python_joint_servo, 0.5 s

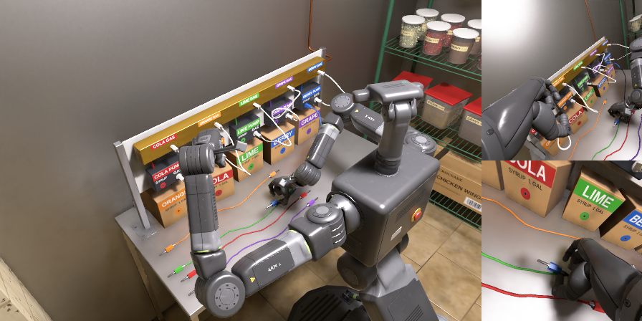R joints 92 12 -117 118 38 -76 132, 388 43 24, 2 24 -97, 99 -12 0, 18, tips 17 24 106, 17 70 108, 6 44 74, -10 40 66, -21 39 59. L joints 74 86 -20 110 122 -77 9, 335 316 456, 21 -42 -88, -78 47 -41, 18, tips 17 -24 106, 17 -70 108, 6 -43 74, -10 -40 66, -22 -39 59. Torso joints 310. Base. Camera -347 760 1103, 61 -46 -64, -64 -77 -6
right.servo_j([1.613, 0.217, -2.034, 2.053, 0.657, -1.323, 2.312])
right.gripper.move(0.018)
right.move_thumb(0.017, 0.024, 0.106)
right.move_index(0.017, 0.070, 0.108)
right.move_middle(0.006, 0.044, 0.074)
right.move_ring(-0.010, 0.040, 0.066)
right.move_little(-0.021, 0.039, 0.059)
left.servo_j([1.297, 1.498, -0.342, 1.925, 2.131, -1.348, 0.152])
left.gripper.move(0.018)
left.move_thumb(0.017, -0.024, 0.106)
left.move_index(0.017, -0.070, 0.108)
left.move_middle(0.006, -0.043, 0.074)
left.move_ring(-0.010, -0.040, 0.066)
left.move_little(-0.022, -0.039, 0.059)
torso.move(0.310)
base.move(0.000, 0.000, 0.000)

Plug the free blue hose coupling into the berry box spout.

right.servo_j([1.542, 0.220, -2.047, 2.008, 0.583, -1.302, 2.300])
right.move_index(0.017, 0.071, 0.107)
right.move_ring(-0.010, 0.040, 0.065)
right.move_little(-0.022, 0.039, 0.059)
left.servo_j([1.297, 1.499, -0.342, 1.925, 2.132, -1.347, 0.151])
left.move_thumb(0.016, -0.023, 0.106)
